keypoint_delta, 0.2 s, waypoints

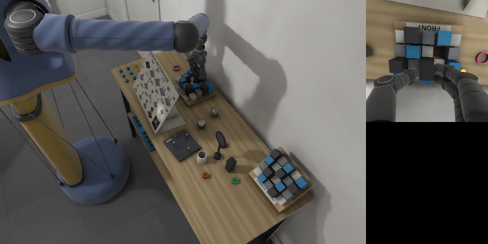R 93 1168 1268, 0 100 1, -49 -1 87, 30, tips 0 -27 176, 15 25 178, -15 26 178. Base. Camera 1296, 0 79 61, 100 0 0

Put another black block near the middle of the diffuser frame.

R499512500493499513507500487t500523490i500481493m500483494
